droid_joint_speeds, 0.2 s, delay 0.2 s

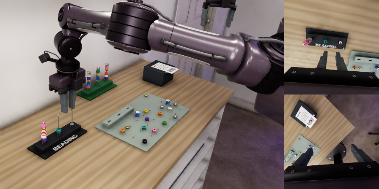R joints 138 23 -136 78 -80 47 155, 555 -229 1209, 0 0 -100, -43 -90 0, 110. L joints 111 55 -126 69 -76 17 124, 539 462 1006, 1 0 -100, 36 -93 0, 23. Torso joints 789. Base. Camera -205 831 1509, 65 -59 -47, -62 -77 11

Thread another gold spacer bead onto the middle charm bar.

[0.00, 0.00, 0.00, 0.00, 0.00, 0.00, 0.00, 0.00, -0.08, -0.08, 0.06, 0.65, 0.14, -0.19, -0.63, 0.79, 0.000, 0.000, 0.000, 0.00]
